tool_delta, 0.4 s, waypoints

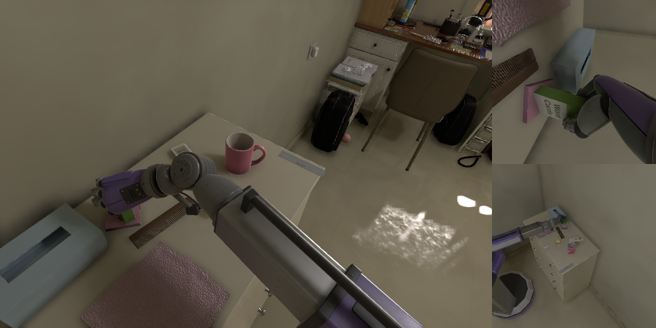R -243 519 404, -54 56 63, -73 5 -68, 24, tips 15 25 123, 21 64 123, 4 64 123, -13 62 121, -28 60 108. Camera 602, 6 70 71, 100 -9 0

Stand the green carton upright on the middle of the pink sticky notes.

R500500500500500500519t500492500i500513500m500512500r501510499l500516500
